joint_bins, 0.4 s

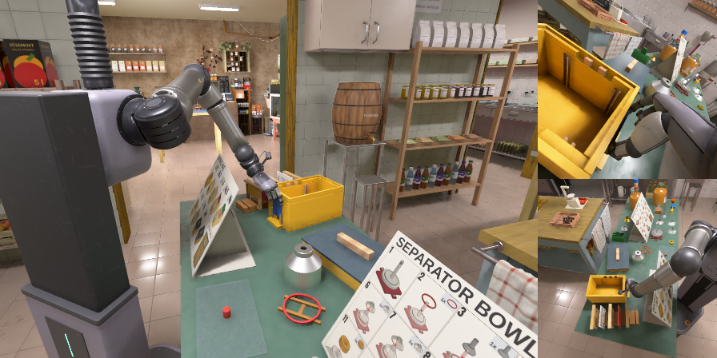R joints 116 -20 -18 104 -27 -32 168, 429 -297 99, 27 -23 -93, -63 -77 0, 38, tips 13 4 104, 13 73 105, 5 37 55, -8 35 49. Torso joints 829. Base. Camera -438 -627 517, 87 36 -34, 38 -93 -1

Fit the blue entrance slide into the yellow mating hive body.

121 128 126 123 129 129 130 127 129 121 128 128 136 128 128 128 128 128 128 128 128 128 128 128
